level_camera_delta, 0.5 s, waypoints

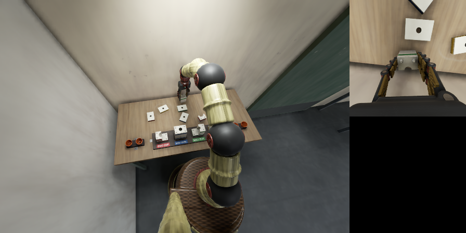R 77 837 676, 0 100 0, -94 0 -33, 58. Camera 1722, 0 87 49, 100 0 0

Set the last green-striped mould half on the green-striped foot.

R493403392500560499492
